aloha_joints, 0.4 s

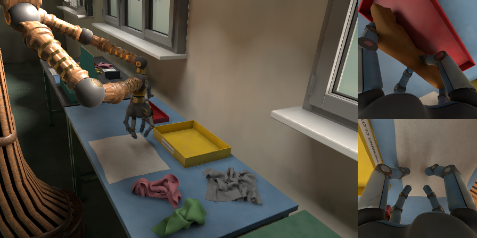R joints 71 61 -109 110 56 -84 -87, 559 -321 88, 0 0 -100, -69 72 0, 60, tips 0 -40 179, 40 0 179, 0 40 179, -39 0 179. L joints 26 67 -100 72 70 -74 -130, 752 97 76, 1 0 -100, 100 -2 1, 14, tips 0 16 176, 119 0 176, 0 -18 176, -119 0 176. Torso joints 487. Base. Camera -2 -1652 808, 48 78 -40, 87 -50 6
[0.446, 1.177, -1.743, 1.259, 1.227, -1.292, -2.263, 0.07, 0.000, 0.016, 0.176, 0.119, 0.000, 0.176, 0.000, -0.018, 0.176, -0.119, 0.000, 0.176, 1.232, 1.072, -1.901, 1.925, 0.983, -1.462, -1.526, 0.30, 0.000, -0.040, 0.179, 0.040, 0.000, 0.179, 0.000, 0.040, 0.179, -0.039, 0.000, 0.179, 0.487, 0.000, 0.000, 0.000]

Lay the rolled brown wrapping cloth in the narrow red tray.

[0.429, 1.157, -1.742, 1.216, 1.221, -1.275, -2.284, 0.00, 0.000, 0.007, 0.171, 0.116, 0.000, 0.177, 0.000, -0.002, 0.167, -0.116, 0.000, 0.177, 1.232, 1.072, -1.901, 1.924, 0.982, -1.462, -1.526, 0.30, 0.000, -0.040, 0.179, 0.040, 0.000, 0.179, 0.000, 0.040, 0.179, -0.040, 0.000, 0.179, 0.487, 0.000, 0.000, 0.000]
